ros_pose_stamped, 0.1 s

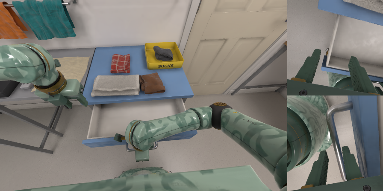R 254 -5 739, -5 0 -100, 100 0 -5, 26. L 410 232 915, 8 -1 -100, 1 -100 1, 50. Base. Head -5 55. Camera 172 -6 1281, 57 -5 -82, -9 -100 0
right_pose: {position: {x: 0.2541, y: -0.0053, z: 0.7394}, orientation: {x: -0.708, y: -0.706, z: 0.018, w: 0.019}}
right_gripper: {position: 0.0257}
left_pose: {position: {x: 0.4103, y: 0.2317, z: 0.9146}, orientation: {x: 0.999, y: 0.003, z: 0.040, w: 0.003}}
left_gripper: {position: 0.0500}
base: {forward: 0.0000, left: 0.0000, turn_left: 0.000}
head: {pan: -0.087, tilt: 0.961}

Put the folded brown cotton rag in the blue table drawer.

right_pose: {position: {x: 0.2534, y: -0.0049, z: 0.7601}, orientation: {x: -0.708, y: -0.706, z: 0.019, w: 0.021}}
left_pose: {position: {x: 0.4103, y: 0.2318, z: 0.9146}, orientation: {x: 0.999, y: 0.003, z: 0.040, w: 0.003}}
base: {forward: 0.0001, left: 0.0000, turn_left: 0.000}
